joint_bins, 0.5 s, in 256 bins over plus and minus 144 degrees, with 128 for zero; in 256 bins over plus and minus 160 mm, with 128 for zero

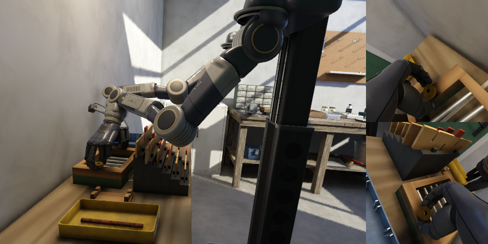R joints -19 61 40 24 -4 -101 -123, 538 -22 77, 0 0 -100, -61 79 0, 33, tips 15 23 124, 23 70 125, 7 71 125, -10 40 66, -21 39 59. L joints 8 43 -52 65 -2 -111 112, 534 177 77, 0 0 -100, -13 -99 0, 32, tips 15 -23 124, 23 -70 125, 7 -71 125, -10 -41 66, -21 -39 59. Torso joints 655. Base. Camera 209 765 369, 9 -97 -21, -99 -10 7

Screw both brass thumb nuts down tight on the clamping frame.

128 127 129 130 128 128 128 26 128 131 128 128 125 128 128 123 128 128 128 128 128 128 128 128 128 128 128 128 128 127 27 129 125 128 128 133 128 128 132 128 128 128 128 128 128 128 128 128 128 128
